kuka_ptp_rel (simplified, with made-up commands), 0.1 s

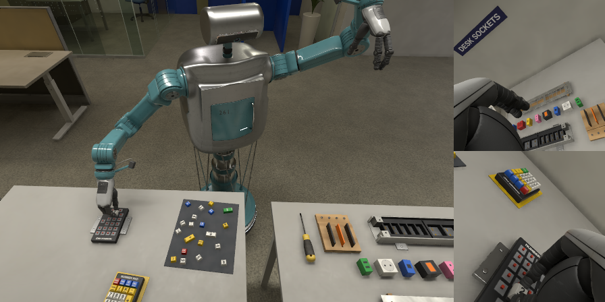R joints -24 38 44 118 43 -73 11, 321 -548 47, 0 -1 -100, 92 -40 0, 2, tips 16 35 124, 16 59 126, 7 45 62. L joints 134 55 -66 94 93 -115 40, 397 320 530, 0 0 -100, -100 0 0, 96, tips 15 12 123, 21 -106 124, 4 -106 125. Torso joints 353. Base. Camera 939 -332 819, -69 26 -68, 35 94 0

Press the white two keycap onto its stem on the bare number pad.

R: PTP_REL {A1 0.00, A2 -0.19, A3 -0.23, A4 -0.24, A5 -0.19, A6 0.37, A7 -0.16}
R: GRIP(0.0)
R: SET_thumb({thumb_x -1.1, thumb_y 0.7, thumb_z 0.0})
